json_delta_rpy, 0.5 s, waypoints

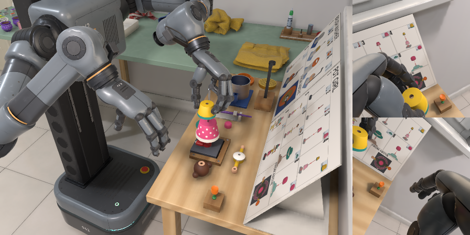R 508 -351 238, 0 0 -100, 100 0 0, 96, tips 17 -13 122, 29 106 123, 6 107 125, -18 107 121. L 595 -183 233, 1 -42 -91, -100 1 -1, 32, tips 17 -22 123, 26 -70 125, 6 -71 124, -13 -42 57. Base. Camera 836 -779 680, -39 70 -60, 88 47 -3

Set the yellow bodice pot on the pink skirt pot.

{"right": {"position": {"x": -0.1, "y": 0.4, "z": 0.3}, "rotation": {"roll": -0.1, "pitch": 0.0, "yaw": 0.0}}, "left": {"position": {"x": -30.5, "y": 86.9, "z": 34.6}, "rotation": {"roll": -0.2, "pitch": 0.0, "yaw": -26.7}, "grip": 0.18, "thumb": {"thumb_x": 1.1, "thumb_y": -15.4, "thumb_z": -3.1}, "index": {"index_x": -0.9, "index_y": 7.0, "index_z": -1.4}, "middle": {"middle_x": 0.0, "middle_y": 8.0, "middle_z": -1.9}, "ring": {"ring_x": 0.2, "ring_y": 0.7, "ring_z": 0.6}}, "base": {"forward": 0.1, "left": 0.0, "turn_left": 0.0}}
